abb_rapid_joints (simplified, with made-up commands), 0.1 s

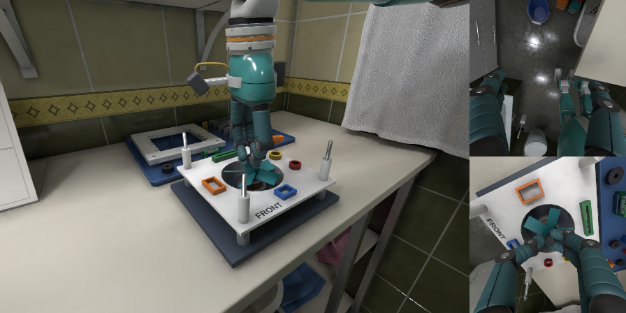R joints 55 85 -37 136 79 -92 92, 357 -304 822, 1 -9 -100, 88 -47 6, 8, tips 0 -12 145, 12 12 146, -12 14 147. L joints 75 82 -27 128 -77 107 -24, 382 269 968, 0 0 -100, 0 -100 0, 126, tips 0 75 145, 12 -74 147, -12 -74 147. Torso joints 407. Base. Head -46 26. Camera 163 -66 967, 63 -64 -44, -72 -70 0
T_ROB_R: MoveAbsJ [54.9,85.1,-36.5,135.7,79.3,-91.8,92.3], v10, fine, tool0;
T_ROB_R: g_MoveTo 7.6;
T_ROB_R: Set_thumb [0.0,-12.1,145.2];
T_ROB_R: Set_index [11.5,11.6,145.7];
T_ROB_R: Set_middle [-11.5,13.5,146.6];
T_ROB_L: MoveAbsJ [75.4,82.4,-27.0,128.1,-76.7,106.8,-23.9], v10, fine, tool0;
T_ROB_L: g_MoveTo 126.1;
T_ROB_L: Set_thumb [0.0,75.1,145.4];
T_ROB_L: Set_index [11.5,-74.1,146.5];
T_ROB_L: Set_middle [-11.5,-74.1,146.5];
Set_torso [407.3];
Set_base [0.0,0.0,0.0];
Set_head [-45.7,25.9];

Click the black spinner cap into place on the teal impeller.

T_ROB_R: MoveAbsJ [54.4,84.6,-37.1,135.4,78.3,-91.4,92.3], v40, fine, tool0;
T_ROB_R: g_MoveTo 0.0;
T_ROB_R: Set_thumb [0.0,6.7,136.3];
T_ROB_R: Set_index [11.5,-2.1,140.0];
T_ROB_R: Set_middle [-11.5,-3.4,139.6];
Set_base [-0.2,0.0,0.0];
